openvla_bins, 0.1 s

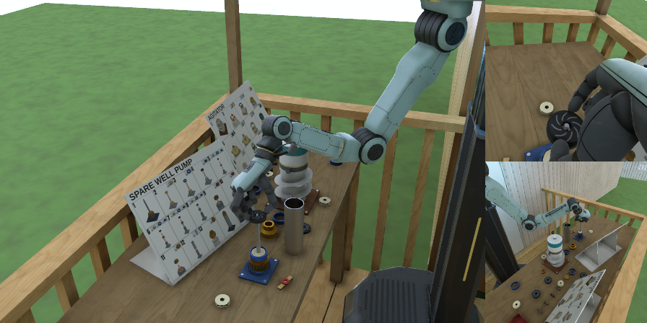R 41 156 1322, 20 97 15, -91 24 -34, 29, tips 22 23 130, 23 88 131, 8 54 76, -14 52 67. Base. Camera 994, -4 -87 -50

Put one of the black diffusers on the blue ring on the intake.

128 130 129 128 128 128 29 128 128 128 128 128 128 128 128 128 128 128 128 128 128 128
